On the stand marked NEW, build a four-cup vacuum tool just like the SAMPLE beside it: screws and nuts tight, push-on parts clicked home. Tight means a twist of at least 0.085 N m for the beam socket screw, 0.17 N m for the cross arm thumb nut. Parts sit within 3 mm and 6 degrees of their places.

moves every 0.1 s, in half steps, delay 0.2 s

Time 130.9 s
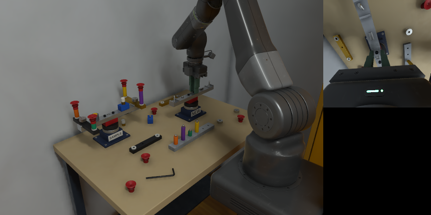C525 R535614528500600500560500420020e545491462

R443478480493476508518
R427492475490470507500
R425500473489468508500
R425502473489470508500
R425502473490470507500
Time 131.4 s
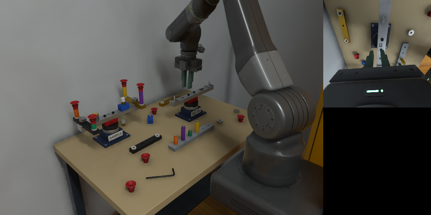C525 R524607525496600495579500439020e542489459

R427502472489468506500
R427502472488468507500
R428506474486470505500
R428512474488470504500
R431520474488470504500
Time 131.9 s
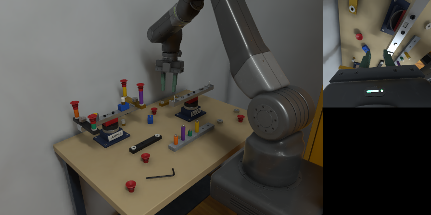C525 R504608518493598483594500465038e533493459

R439530475488470504500
R456546481487470502500
R470556487488472501500
R484554492491480502500
R496544495
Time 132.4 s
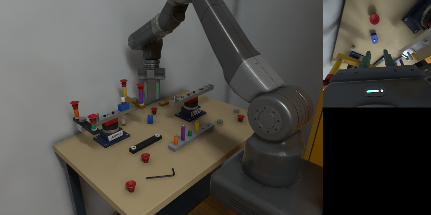C525 R487616512498595470600500493038e521503463

R503524498
R502506499500500500500
hold
hold
hold
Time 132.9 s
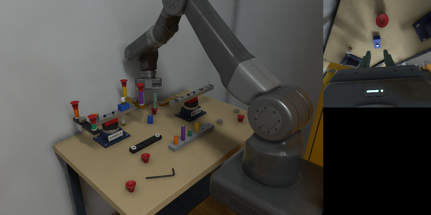C525 R485625511501594466600500502038e517510467

hold
R502498499
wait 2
R505514496
R506532495
R505548496
R502554499
R500546497
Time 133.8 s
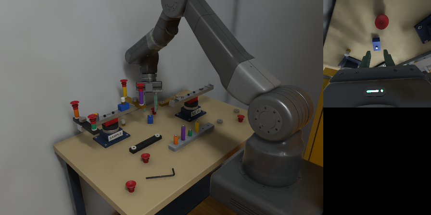C525 R486630511501594465600500502038e516512468

R500530497
R502514499
hold
R502498499
R500498497501500502463
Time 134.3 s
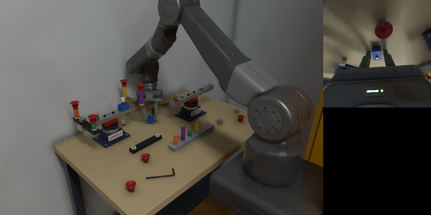C525 R486639511501594465600500502038e513518471

hold
R502500499
hold
hold
hold
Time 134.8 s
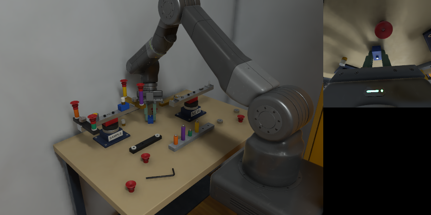C525 R486639510500594466600501502024e514518471

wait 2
R500476500
R503450500500504500500
R514424505500514500500
R529414509499524498500
R550418520500530500500
R567432527500532500500
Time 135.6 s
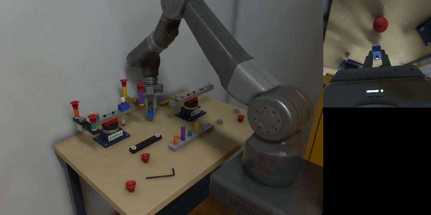C525 R487630511499594466600501497023e517512468

R579448533500532500500
R585458534499530498500
R587462537499530498500
R587464537500530500500
R589466536500530500500
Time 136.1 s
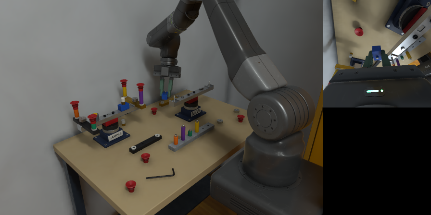C525 R505613519489594468595500468023e533500468

R589466536500532500500
R586466536500532500500
R586468536500530500500
R585482537502530499500
R577504533502528499500
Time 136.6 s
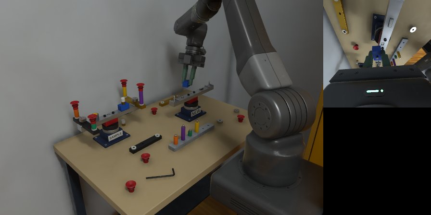C525 R529604529479594472582500442023e549495470

R547526517500518500500
R516536505500508500500
R499524498
R499508496
hold
